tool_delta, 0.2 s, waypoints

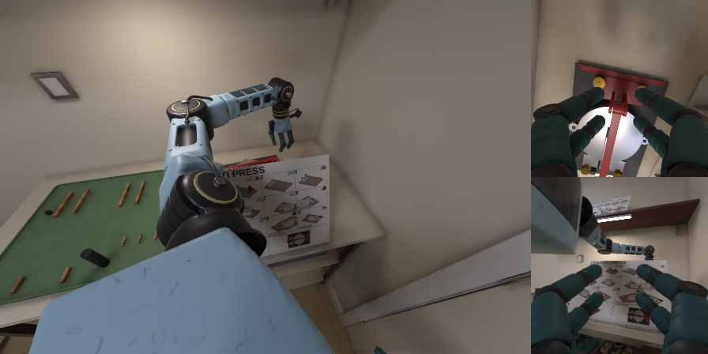R 189 441 -32, -45 -51 73, 87 -6 50, 36, tips 19 -26 131, 19 26 131, -19 26 131, -19 -27 131. L 66 436 614, 8 99 6, 48 2 -88, 32, tips 18 24 131, 19 -24 131, -19 -24 131, -19 25 131. Base. Head 63 46. Camera 1411, 0 72 70, 100 0 0

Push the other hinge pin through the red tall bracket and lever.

R500500500500500500501t500500500i500500500m500500500r500500500 L498486486508520461501i500499500m500500500r500500500 B500500500
